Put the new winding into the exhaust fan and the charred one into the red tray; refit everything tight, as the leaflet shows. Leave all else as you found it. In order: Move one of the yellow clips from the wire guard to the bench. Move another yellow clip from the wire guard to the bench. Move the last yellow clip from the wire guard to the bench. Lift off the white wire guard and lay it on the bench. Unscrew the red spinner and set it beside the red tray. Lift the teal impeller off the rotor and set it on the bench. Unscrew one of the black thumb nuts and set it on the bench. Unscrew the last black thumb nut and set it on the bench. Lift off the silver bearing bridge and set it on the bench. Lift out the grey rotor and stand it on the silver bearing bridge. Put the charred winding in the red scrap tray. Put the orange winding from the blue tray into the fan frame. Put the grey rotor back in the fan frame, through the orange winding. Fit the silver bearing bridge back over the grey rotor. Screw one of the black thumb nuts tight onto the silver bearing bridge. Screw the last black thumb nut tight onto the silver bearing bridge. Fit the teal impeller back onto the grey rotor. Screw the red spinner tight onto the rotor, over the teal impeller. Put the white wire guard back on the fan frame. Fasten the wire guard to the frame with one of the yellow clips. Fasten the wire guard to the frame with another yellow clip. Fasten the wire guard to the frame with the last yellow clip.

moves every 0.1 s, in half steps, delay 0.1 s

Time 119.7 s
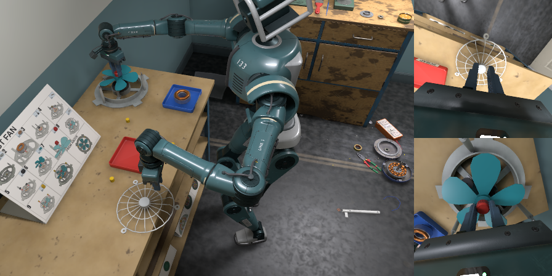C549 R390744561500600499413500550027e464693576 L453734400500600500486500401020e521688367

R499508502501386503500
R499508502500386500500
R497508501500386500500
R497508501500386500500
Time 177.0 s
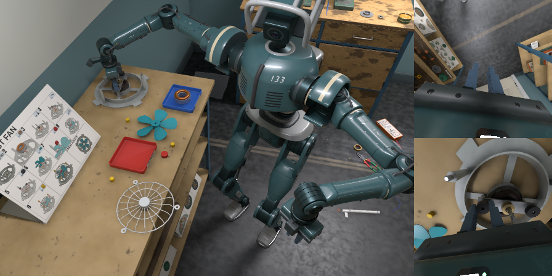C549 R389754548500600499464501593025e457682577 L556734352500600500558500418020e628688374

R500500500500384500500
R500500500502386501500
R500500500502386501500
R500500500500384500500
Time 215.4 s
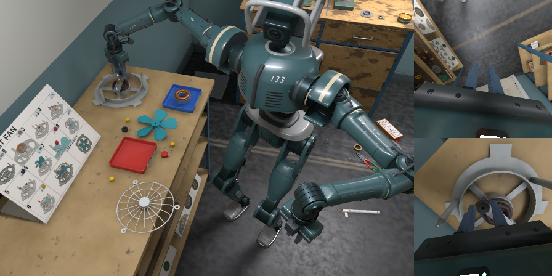C549 R391754575500600500575500433033e463676582 L556734352500600500558500418020e628688374

hold
R500500500500500500467
R500500500
hold
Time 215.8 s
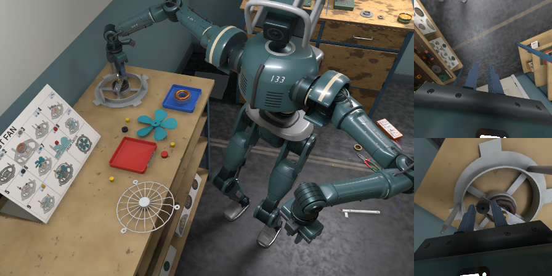C549 R391754575500600500566500425032e462676582 L556734352500600500558500418020e628688374

hold
hold
hold
R500500500500454500500e502508504
R500500500500408500500
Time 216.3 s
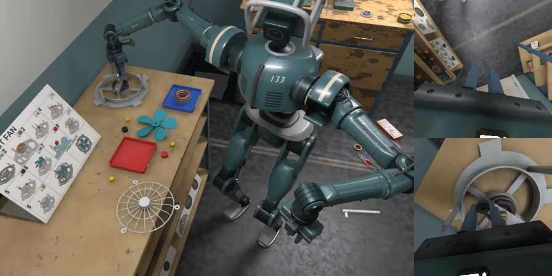C549 R391754575500600500568500427026e462676582 L556734352500600500558500418020e628688374

R500500500500386500500
R500500500500384500500
R500500500500384500500
R500500500500384500500
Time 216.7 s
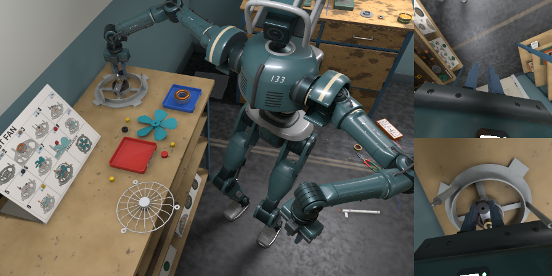C549 R391754575500600500600500499026e463677582 L556734352500600500558500418020e628688374

R500500500500384500500
R500500500500386500500e501508503
R500500500500386500500
R500500500500384500500
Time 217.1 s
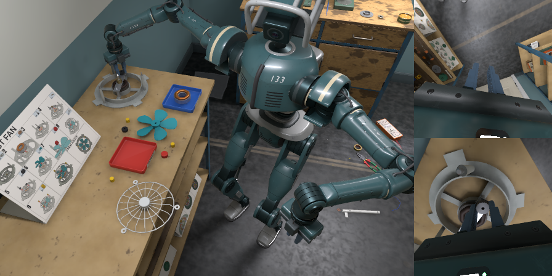C549 R391754575500600500569500572026e463678582 L556734352500600500558500418020e628688374

R500500500500384500500
R498500499500384500500
R498500499500384500500
R498500499500386500500e505508503
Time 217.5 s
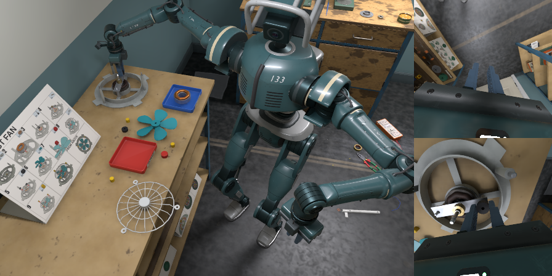C549 R391754575500600499493501600026e463678583 L556734352500600500558500418020e628688374

R498500499500386500500
R498500499500384500500
R498500499499384502500
R498500499499384502500
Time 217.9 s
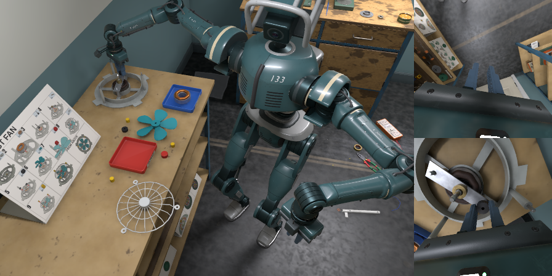C549 R391754575500600499422500563026e463679583 L556734352500600500558500418020e628688374

R498500499500384500500
R498500499500384500500
R499500497499384502500e502508504
R501500498499386502500
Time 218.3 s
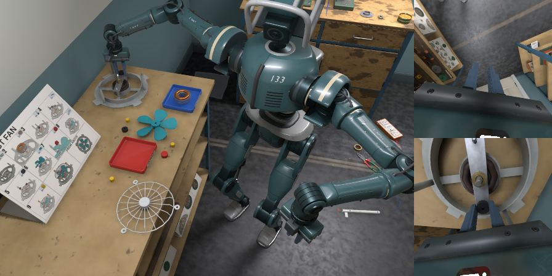C549 R391754575500600499401500485026e463679583 L556734352500600500558500418020e628688374

R500500500500386500500
R500500500500384500500
R500500500500384500500
R500500500500392500500
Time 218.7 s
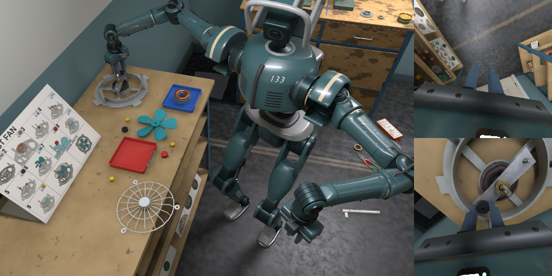C549 R391754575500600499444499417026e464680583 L556734352500600500558500418020e628688374

R500498500500432500500
R500496500500472500500
R500496500
R500496500
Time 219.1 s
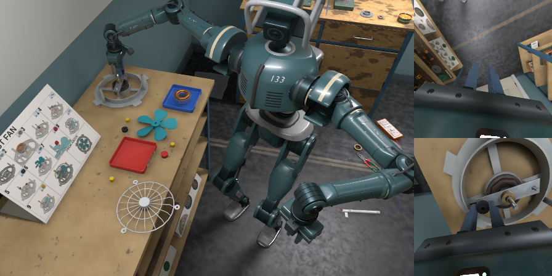C549 R391753575500600499483499402026e464680583 L556734352500600500558500418020e628688374

hold
hold
hold
R500490500
R501474498
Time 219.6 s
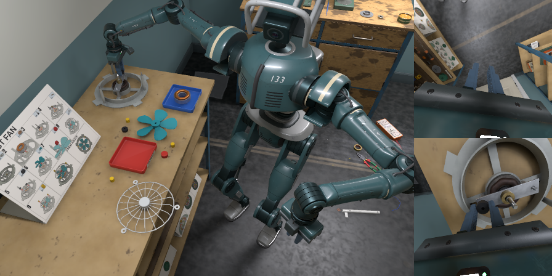C549 R391753575500600499482499402026e464680583 L556734352500600500558500418020e628688374

R500444488e512498507
R502424473e506500506
R502438448
R504470426
